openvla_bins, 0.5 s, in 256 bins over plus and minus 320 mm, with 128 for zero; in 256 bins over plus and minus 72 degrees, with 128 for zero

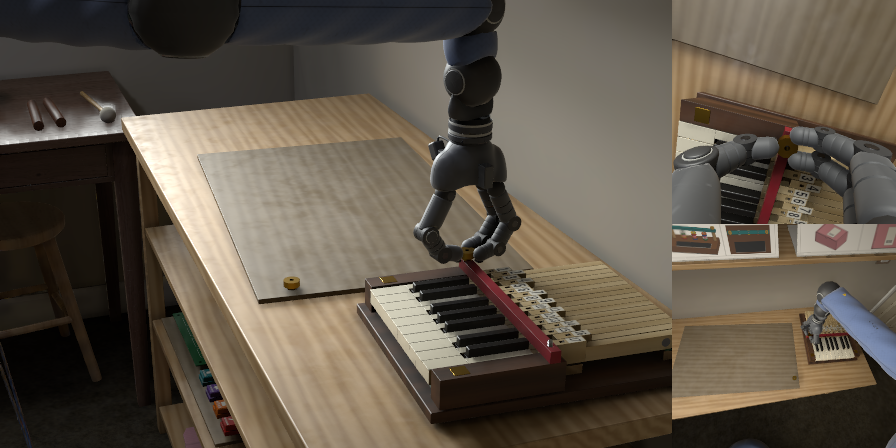R 183 49 1588, 0 93 37, 89 -18 42, 11, tips 0 -17 157, 15 16 159, -15 16 159. Base. Camera 714, -1 -93 -37

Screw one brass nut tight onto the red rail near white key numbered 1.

128 128 129 129 208 160 0 128 128 128 128 128 128 128 128 128 128 128 128
